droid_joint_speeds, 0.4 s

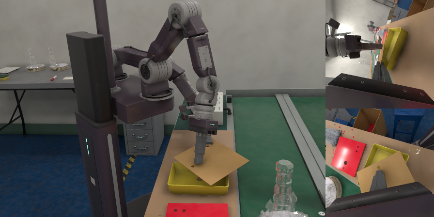R joints 85 34 131 -72 22 -6, -6 -519 84, -34 -17 -93, 13 97 -22, 0. L joints -66 88 55 111 63 -56, 103 -454 92, -55 -82 -17, 9 14 -99, 1. Torso joints 626. Camera -670 -1304 661, 53 78 -35, 81 -58 -6

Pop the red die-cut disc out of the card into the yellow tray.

[-0.02, -0.12, 0.02, 0.25, 0.04, -0.25, 1.00, 0.00, 0.00, 0.00, 0.00, 0.00, 0.00, 1.00, 0.000]
